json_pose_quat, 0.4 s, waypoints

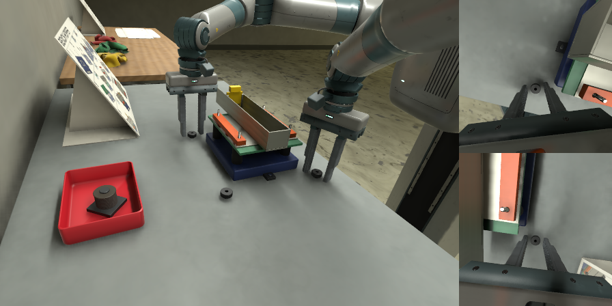R 700 -138 823, 0 0 -100, 97 24 0, 41. L 408 79 816, 0 0 -100, 61 -79 0, 44. Base. Camera 736 568 1175, -18 -84 -51, -98 17 7
{"right": {"position": [0.700, -0.138, 0.823], "rotation": [0.001, -0.618, -0.786, 0.000], "gripper": 0.041}, "left": {"position": [0.408, 0.079, 0.816], "rotation": [0.001, 0.946, 0.324, 0.000], "gripper": 0.044}, "base": [0.000, 0.000, 0.000]}

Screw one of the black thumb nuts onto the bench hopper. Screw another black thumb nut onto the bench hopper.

{"right": {"position": [0.700, -0.139, 0.815], "rotation": [0.001, -0.618, -0.786, -0.001]}, "left": {"position": [0.408, 0.079, 0.815]}}
